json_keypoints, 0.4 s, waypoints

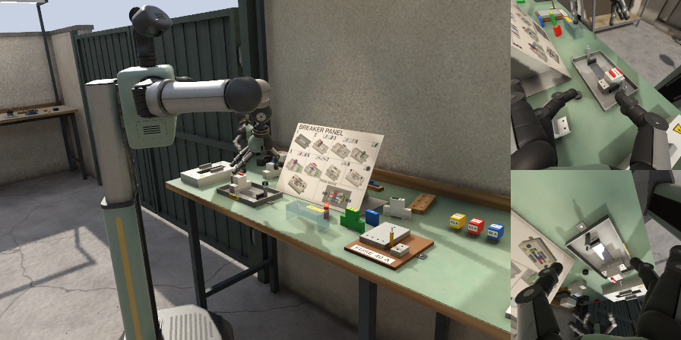R 422 -105 151, -2 31 -95, -100 -3 1, 104, tips 0 -62 145, 23 102 129, 0 60 147, -23 102 129. L 422 185 155, -5 -86 -50, -100 6 -1, 58, tips 0 39 145, 23 -103 129, 0 -37 146, -23 -103 129. Base. Camera 192 -1577 603, 14 95 -29, 98 -16 -6
{"right": {"points": [423.9, -142.0, 264.9, 483.7, -102.9, 150.2, 359.5, -106.1, 151.7], "thumb": [0.0, -61.5, 144.7], "index": [23.0, 102.1, 129.5], "middle": [0.0, 60.4, 147.0], "ring": [-23.0, 102.5, 128.9]}, "left": {"points": [428.5, 288.4, 215.6, 383.3, 187.4, 154.9, 461.5, 182.5, 155.3], "thumb": [0.0, 39.1, 144.9], "index": [23.0, -102.6, 129.1], "middle": [0.0, -36.9, 146.3], "ring": [-23.0, -102.6, 129.1]}, "base": [0.0, 0.0, 0.000]}

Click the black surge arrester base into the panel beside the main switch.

{"right": {"points": [423.5, -142.4, 264.8, 483.5, -102.8, 150.4, 359.2, -106.0, 151.7], "thumb": [0.0, -61.6, 144.6], "index": [23.0, 102.0, 129.7], "middle": [0.0, 60.3, 147.0], "ring": [-23.0, 102.6, 128.8]}, "left": {"points": [440.7, 295.3, 218.4, 384.0, 200.9, 154.2, 469.2, 188.8, 154.4], "thumb": [0.0, 44.1, 144.9], "index": [23.0, -102.7, 129.0], "middle": [0.0, -42.9, 146.3], "ring": [-23.0, -102.6, 129.0]}, "base": [0.2, 0.4, -0.001]}
